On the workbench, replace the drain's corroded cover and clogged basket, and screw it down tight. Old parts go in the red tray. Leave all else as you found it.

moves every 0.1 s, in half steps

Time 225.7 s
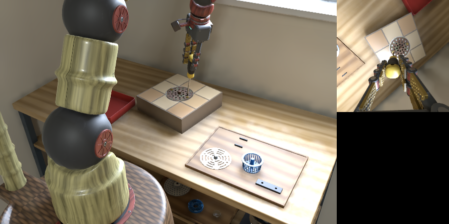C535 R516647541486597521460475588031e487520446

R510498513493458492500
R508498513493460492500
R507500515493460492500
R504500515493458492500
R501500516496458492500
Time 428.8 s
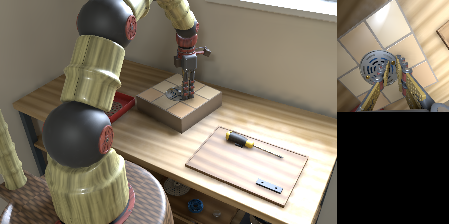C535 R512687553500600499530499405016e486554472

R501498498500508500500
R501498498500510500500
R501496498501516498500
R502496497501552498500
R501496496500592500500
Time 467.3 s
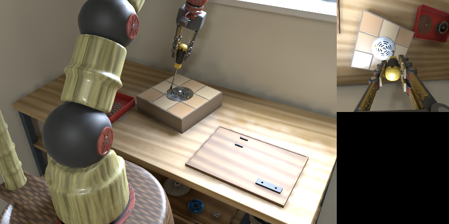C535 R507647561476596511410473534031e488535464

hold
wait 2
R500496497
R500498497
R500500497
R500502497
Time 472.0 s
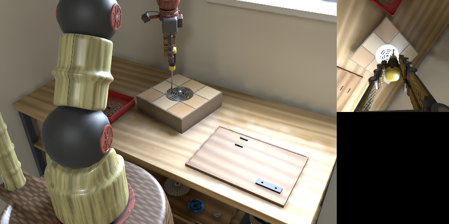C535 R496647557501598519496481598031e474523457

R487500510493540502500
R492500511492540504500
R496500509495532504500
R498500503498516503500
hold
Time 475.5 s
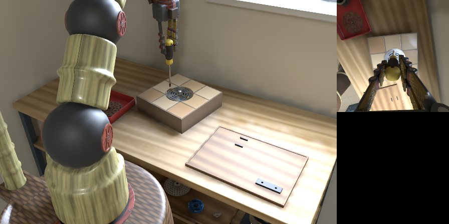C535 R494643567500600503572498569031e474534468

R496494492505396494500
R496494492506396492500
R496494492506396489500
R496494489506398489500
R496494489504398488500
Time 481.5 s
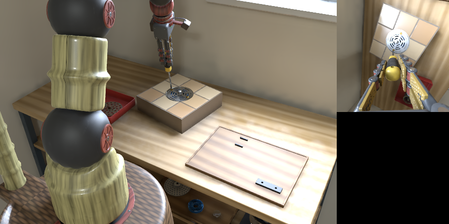C535 R495648554505596529473529408031e471519451

R498498496499506502500
R491498498499520502500
R486498502497534500500
R482500504499540502500
R484500505499540502500
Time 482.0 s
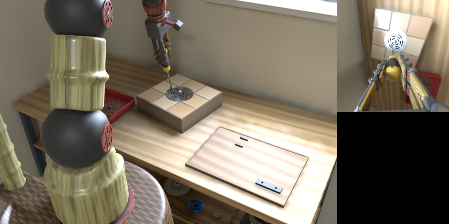C535 R492648555512596526452529417031e469520452

R484500505500540503500
R488500506500540503500
R487500508500540503500
R488500509500542503500
R487500510500542503500
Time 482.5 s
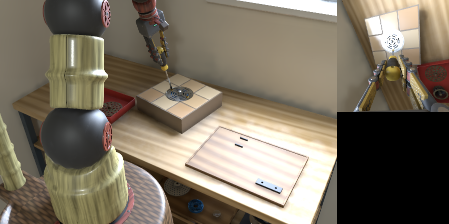C535 R488648558520596520426528440031e464523456

R490500510500540503500
R493498512499540504500
R499498514498540506500
R503498517498540506500
R507498515500540507500
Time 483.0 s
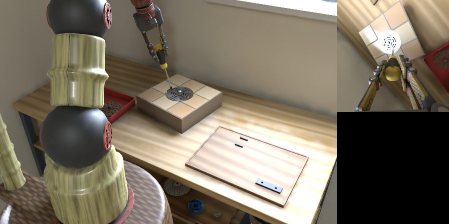C535 R487647562523597511409525466031e463528462

R508498513500540507500
R510498513500540510500
R512498511500540510500
R511498508501540508500
R512498507501542508500
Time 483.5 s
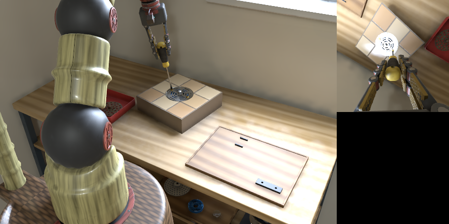C535 R489647566517599502402517503031e466535468

R512500504502536507500
R507500500502520504500
hold
hold
R512500497502514507500
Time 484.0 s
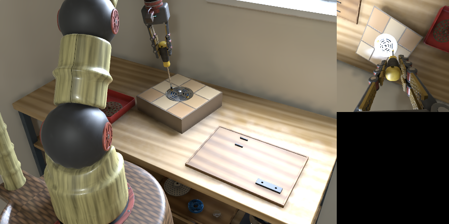C535 R490647566515599500402514517031e467537469

R524500495505528514500
R532500494507540518500
R528500493505550516500
R516500495503570510500
R503500500502588501500
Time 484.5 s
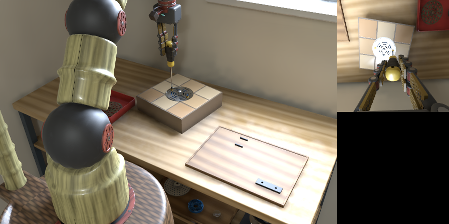C535 R496647566502600501420501560031e474537469

R497502500501598498500
R499502502501594498500
R503502500500562500500
hold
hold
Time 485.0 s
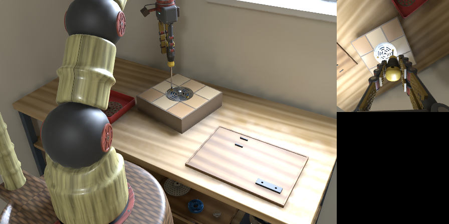C535 R495647567503600500460502592031e473539470

hold
R501502498500542500500
R502502501500574500500
R502502501500562500500
hold
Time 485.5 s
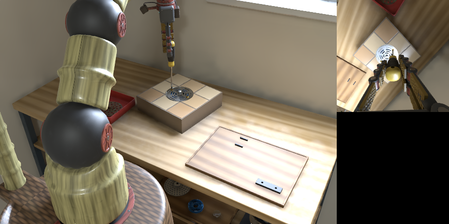C535 R496647568503600498491502600031e474541471

R501502496502510501500
hold
hold
R501500496500496500500
R501498496500490500500
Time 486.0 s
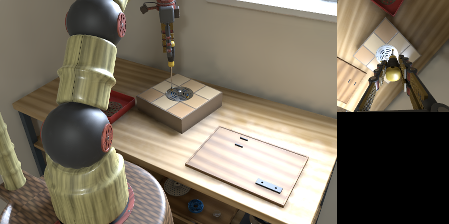C535 R495647568503600498492502600031e474540471

R501492496500490500500
R502484494
R506466489501490498500
R510452480501480496500
R519460464497454490500
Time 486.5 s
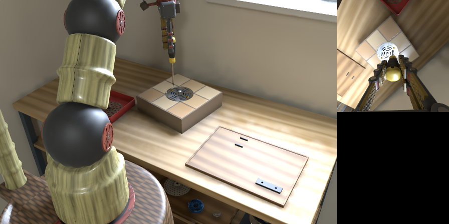C535 R496642566505600499482502598031e473536468

R528480449491428486500
R532494447486412482500
R530498450481410481500
R528502451479412482500
R527508453477416483500
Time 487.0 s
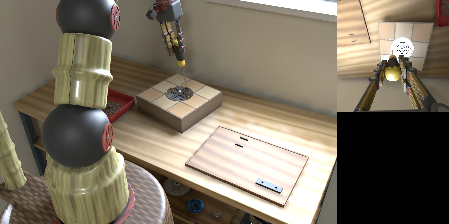C535 R504640554520598496423519562031e471529462

R521518461481434489500
R515524473486454492500
R506518485491478496500
R502504494497492498500
hold
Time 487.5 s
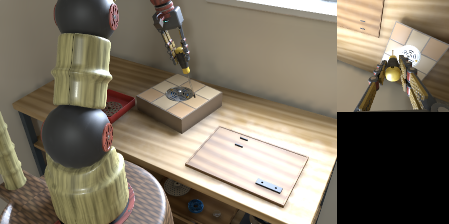C535 R507645549529596494408529528031e470528461

hold
hold
hold
R492498507502500501500
R483500517
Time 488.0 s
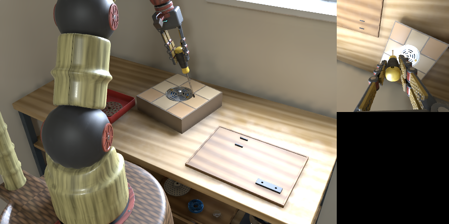C535 R506645549528596494408529528031e470528461

R476500522502500501500
R477502521
R484502515
R490502507502500501500
hold
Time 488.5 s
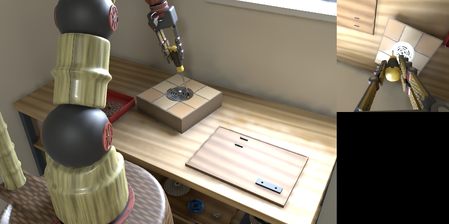C535 R501647555527596495408528528031e468532465

hold
hold
hold
hold
R500498497
R501500496
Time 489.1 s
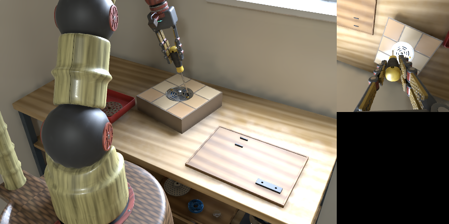C535 R501647554527596495408527528031e468532465

R501500496
R501502496
R501502496
R501502496
R501496496
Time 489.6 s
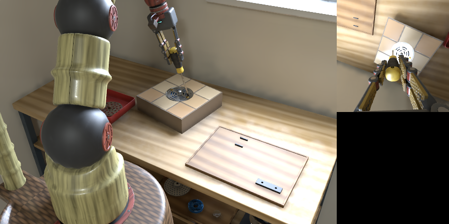C535 R501648554527596495408528528031e468532465

hold
hold
hold
hold
hold
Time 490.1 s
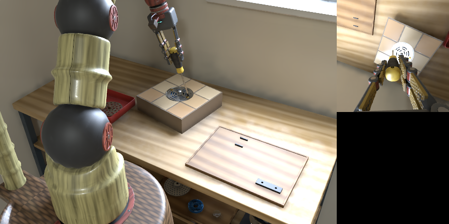C535 R501648554527596495408527529031e468532465

R497496498
R494498498
R493498500
R493498500
R493498500
